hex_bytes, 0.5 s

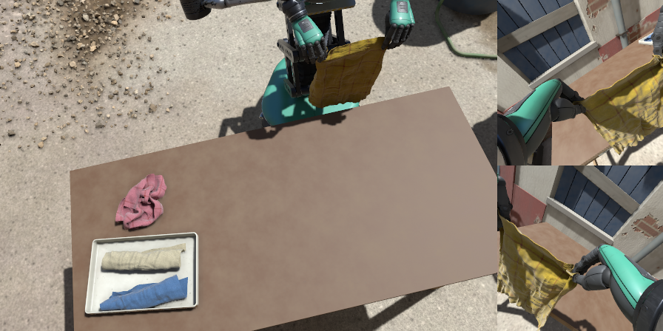R 157 1048 862, 28 93 -25, 34 -34 -88, 0, tips 17 40 125, 25 52 126, 9 51 127, -13 47 122, -27 49 109. L 372 1053 905, -16 93 -33, -6 32 94, 0, tips 16 -48 124, 24 -54 127, 5 -51 126, -13 -47 122, -28 -48 110. Base. Camera 2154, -6 91 42, 100 7 0

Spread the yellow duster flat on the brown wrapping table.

7BF7DF8EB7D77FD7F5FFB8008008008008008008008008008008008008008008007DA8108EF82B7FE80AFFF800800800800800800800800800800800800800800800800800800
